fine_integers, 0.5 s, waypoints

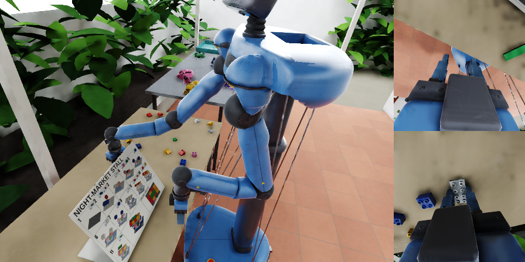R 624 -126 14, 0 0 -100, 56 83 0, 31. L 261 230 86, 0 0 -100, 0 -100 0, 50. Base. Camera 244 821 898, -4 -83 -55, -100 1 5
62369,-12606,1361,9154,30046,26,3077,26071,22963,8635,-31390,21,16,4988,0,0,0

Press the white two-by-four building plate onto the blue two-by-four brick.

61769,-13990,3447,10094,29752,30,29,26072,22954,8636,-31412,93,7,4988,-44,42,6
